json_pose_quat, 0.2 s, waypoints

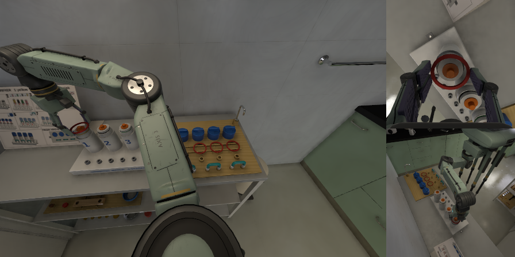R 658 431 186, 0 0 -100, 87 -50 0, 66. Base. Head -5 45. Camera 237 -7 547, 71 -6 -71, -9 -100 0
{"arm": {"position": [0.658, 0.431, 0.186], "rotation": [0.001, 0.866, 0.501, -0.001], "gripper": 0.066}, "base": [0.000, 0.000, 0.000], "head": [-0.087, 0.784]}

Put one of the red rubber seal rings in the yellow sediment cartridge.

{"arm": {"position": [0.658, 0.431, 0.169], "rotation": [0.000, 0.866, 0.501, -0.001], "gripper": 0.057}}
